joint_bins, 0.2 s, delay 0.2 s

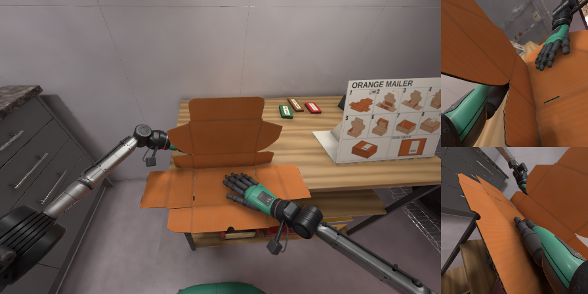R joints -5 48 -29 119 37 -20 -4, 401 -108 729, 30 27 -92, 68 61 40, 29, tips 56 104 74, 27 143 97, 4 153 102, -18 145 97, -40 123 85. L joints 51 26 -47 66 103 -58 -75, 571 43 790, 8 -39 -92, -15 91 -40, 30, tips 56 -103 75, 27 -144 97, 5 -153 102, -17 -145 97, -39 -121 88. Torso joints 234. Base. Head -4 38. Camera 143 -6 1286, 70 -5 -72, -7 -100 1

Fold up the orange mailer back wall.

128 128 128 128 128 128 128 39 128 128 128 128 128 128 128 128 128 128 129 127 128 128 128 129 127 129 124 128 128 127 80 128 128 128 128 128 128 128 128 128 128 128 128 128 126 126 128 128 128 128 128 128
